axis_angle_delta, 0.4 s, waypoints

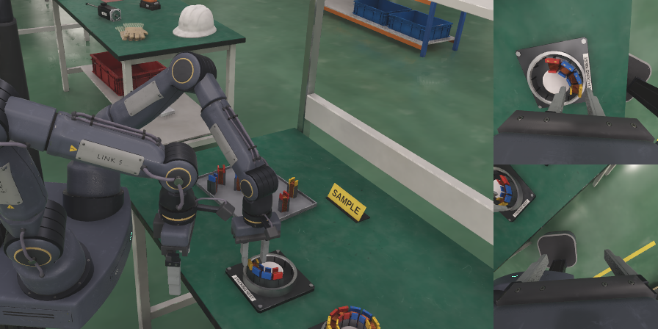R 361 -261 266, 0 0 -100, 0 -100 0, 110. L 502 -7 82, 0 1 -100, -95 -32 0, 37. Base. Camera 501 -1064 980, -2 86 -51, 100 5 4

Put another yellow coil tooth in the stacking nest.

right position: 0.0 0.0 0.0; rotation: -0.28 0.96 0.00 0.1
left position: 0.1 3.3 3.2; rotation: 0.00 0.00 1.00 10.1
base: 0.0 0.0 0.0
